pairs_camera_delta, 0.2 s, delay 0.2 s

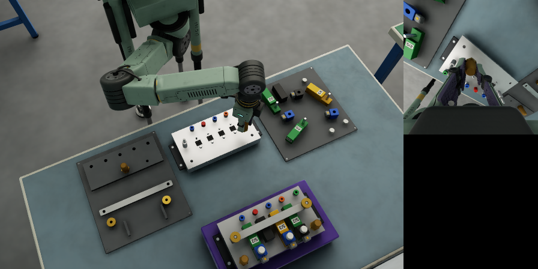R 129 -34 1160, 2 44 90, -45 80 -39, 21. Base. Camera 1149, -2 -44 -90

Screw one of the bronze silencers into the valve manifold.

position x=+31 y=+12 z=+38 rotation rx=-0.3 ry=-3.2 rz=-7.5 grip=-21 | base forward=+0 left=+0 turn_left=+0.0
